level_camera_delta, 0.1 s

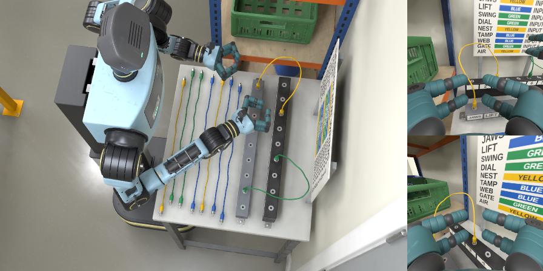R 143 1599 660, 83 7 55, 55 -2 -84, 20, tips 19 -18 109, 19 18 109, -19 18 109, -19 -18 109. L 59 1656 847, 96 4 -27, -27 -1 -96, 20, tips 19 18 109, 19 -18 109, -19 -19 109, -19 18 109. Base. Camera 1849, -4 94 33, 100 4 0

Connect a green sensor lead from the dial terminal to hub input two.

R476484483491503509499t500500500i500500500m500501500r500500500 L481491502503497495501t500500500i500500500m500500500r500501500 B500500500
